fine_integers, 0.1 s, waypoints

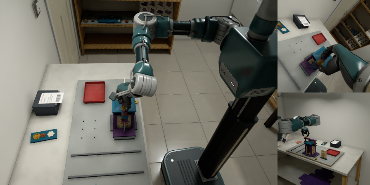R 513 -24 247, 0 0 -100, 31 -95 0, 31, tips 15 24 124, 24 70 126, 6 70 126, -10 40 66, -22 39 59. Base. Camera 609 552 916, -18 -68 -71, -98 20 6
51297,-2424,24740,-31033,-4880,-48,3062,1483,2433,12412,2391,6992,12557,624,6998,12570,-980,4050,6606,-2156,3943,5934,0,0,0

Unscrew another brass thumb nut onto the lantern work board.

51285,-2392,24666,-31028,-4910,-56,3145,1496,2460,12417,2392,7066,12559,621,7057,12570,-981,4051,6619,-2136,3946,5939,10,9,1
